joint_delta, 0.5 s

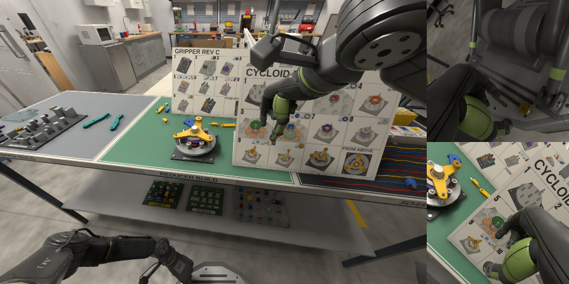R joints 112 44 -66 123 89 -103 72, 380 -131 1052, 0 0 -100, 99 11 0, 25, tips 15 19 124, 15 75 125, 7 44 74, -10 40 66, -21 39 59. L joints 33 34 -106 74 103 -29 -103, 187 133 371, 1 0 -100, 50 87 1, 23, tips 15 -20 124, 15 -74 125, 6 -43 74, -10 -40 66, -21 -39 60. Torso joints 274. Base. Head 0 41. Camera 105 0 1251, 75 0 -66, 0 -100 0

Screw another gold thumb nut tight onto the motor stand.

R542477517436531470470499t500501500i500501501m500500500r500500500l500500500 L511510492523487503521500t500500500i500501500m499500500r500500500l500500500 T459 B500500500 E501500
